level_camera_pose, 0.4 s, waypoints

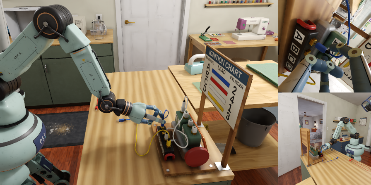R 90 550 711, 89 44 6, 44 -90 3, 31, tips 0 28 103, 18 10 147, -19 10 146. Base. Camera 1514, 0 50 87, 100 1 0
R523638428589544506544410503031t500500500i500500500m500500500 B500500500

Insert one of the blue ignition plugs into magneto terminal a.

R522636428587549506549413504031m499499500
